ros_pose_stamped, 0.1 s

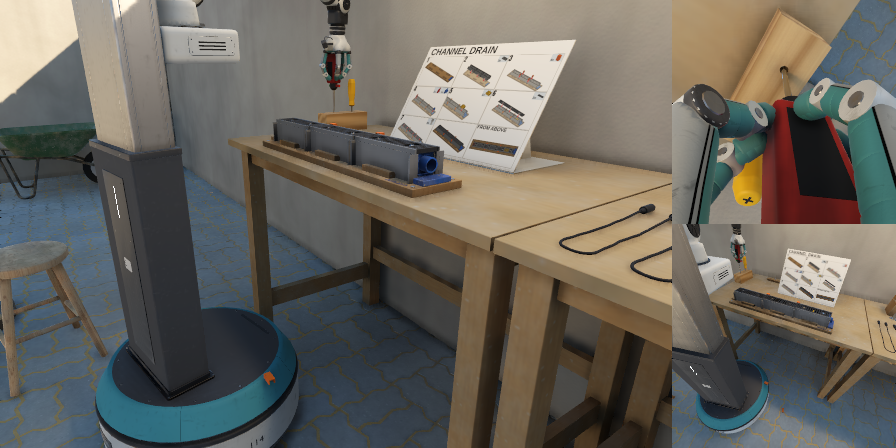R 739 143 1056, 1 8 -100, 57 82 8, 40, tips 0 -21 144, 26 -11 145, 25 24 148, -11 26 145, -14 -11 141. Base. Camera -493 -1157 1100, 65 68 -34, 72 -69 -1
pose: {position: {x: 0.7390, y: 0.1431, z: 1.0560}, orientation: {x: -0.298, y: -0.954, z: -0.042, w: 0.006}}
gripper: {position: 0.0402}
thumb: {thumb_x: 0.0000, thumb_y: -0.0212, thumb_z: 0.1439}
index: {index_x: 0.0256, index_y: -0.0108, index_z: 0.1454}
middle: {middle_x: 0.0254, middle_y: 0.0238, middle_z: 0.1481}
ring: {ring_x: -0.0114, ring_y: 0.0259, ring_z: 0.1452}
little: {little_x: -0.0136, little_y: -0.0112, little_z: 0.1408}
base: {forward: 0.0000, left: 0.0000, turn_left: 0.000}

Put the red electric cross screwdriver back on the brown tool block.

pose: {position: {x: 0.7383, y: 0.1429, z: 1.0505}, orientation: {x: -0.298, y: -0.954, z: -0.043, w: 0.006}}
gripper: {position: 0.0250}
thumb: {thumb_x: 0.0000, thumb_y: -0.0052, thumb_z: 0.1348}
index: {index_x: -0.0044, index_y: -0.0011, index_z: 0.1264}
middle: {middle_x: 0.0022, middle_y: -0.0073, middle_z: 0.1270}
ring: {ring_x: 0.0028, ring_y: 0.0040, ring_z: 0.1314}
little: {little_x: -0.0026, little_y: 0.0058, little_z: 0.1316}
base: {forward: 0.0000, left: 0.0001, turn_left: 0.000}
